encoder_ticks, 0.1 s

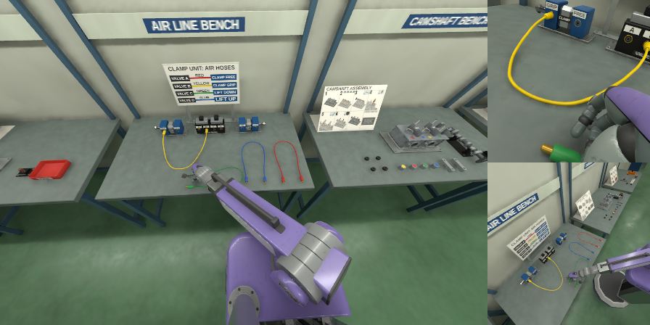R joints -42 68 59 -7 -24 49, 522 450 13, -6 44 -90, 99 12 0, 13, tips 17 26 104, 18 70 105, 6 36 87, -8 32 78, -18 32 70. Torso joints 707. Base. Camera 27 169 855, 57 -3 -82, -5 -100 0
1573,2825,59,1969,1773,2606,13,17,26,104,18,70,105,6,36,87,-8,32,78,-18,32,70,707,0,0,2048

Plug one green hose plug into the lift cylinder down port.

1573,2807,64,1964,1790,2612,6,17,30,104,18,66,105,6,36,87,-8,31,77,-18,32,70,707,0,0,2048
